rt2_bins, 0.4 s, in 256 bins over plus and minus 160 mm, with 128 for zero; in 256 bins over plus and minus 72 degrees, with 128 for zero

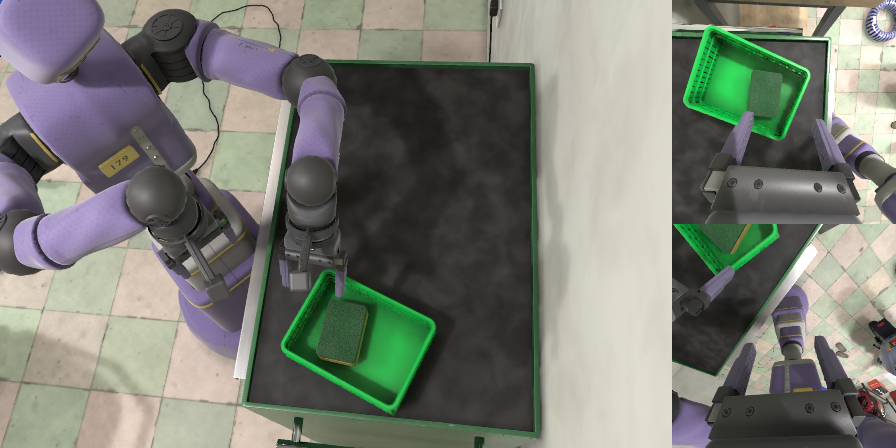R 378 2 1199, 0 0 -100, 0 -100 0, 68. L 480 95 1121, 29 -37 -88, -78 -62 0, 68. Camera 771 26 1950, -38 17 -91, 62 78 -11

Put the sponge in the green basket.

1 128 128 128 128 128 128 0 128 128 128 128 128 128 0
